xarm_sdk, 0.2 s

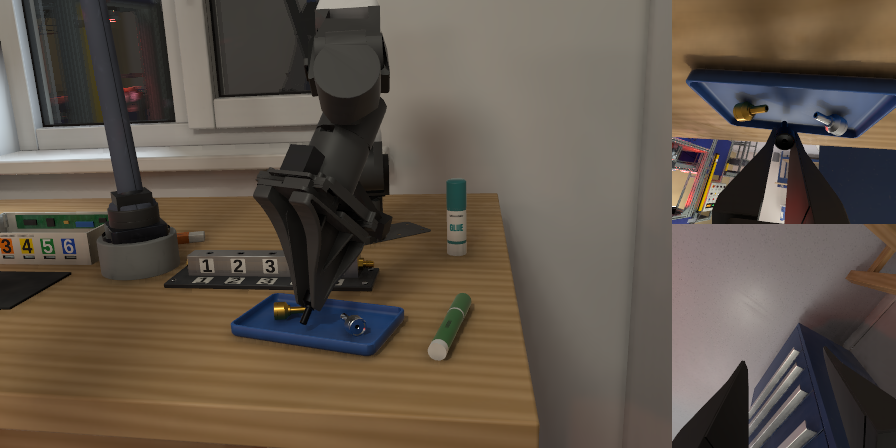R 397 -294 121, 2 2 -100, -6 100 2, 75. L 311 103 36, 25 -58 -78, 91 41 -1, 17. Camera 844 -134 259, -86 43 -25, 46 89 -6
right.set_servo_cartesian([397.2, -294.1, 120.8, 179.1, 1.2, -176.7])
right.set_gripper_position(850)
left.set_servo_cartesian([311.5, 103.4, 35.7, -179.2, 39.1, 114.4])
left.set_gripper_position(189)

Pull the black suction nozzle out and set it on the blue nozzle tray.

left.set_servo_cartesian([314.5, 100.9, 32.6, -180.0, 40.0, 113.3])
left.set_gripper_position(76)
